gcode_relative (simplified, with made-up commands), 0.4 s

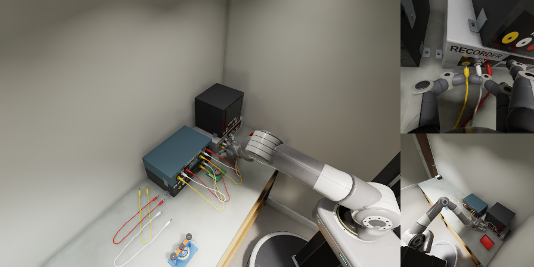R 327 -680 44, 23 -77 -60, -79 -50 34, 4, tips 0 -15 158, 30 93 176, 0 12 162, -30 93 177. Base. Camera 671 211 1017, -15 -73 -67, -98 20 -1

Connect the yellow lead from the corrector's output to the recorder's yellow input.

G91 G1 X6.6 Y-4.7 Z0.7 A0.0 B0.0 C0.0 S0.0
M100 (index) 0.0 1.0 0.1
M100 (ring) 0.0 1.0 0.1
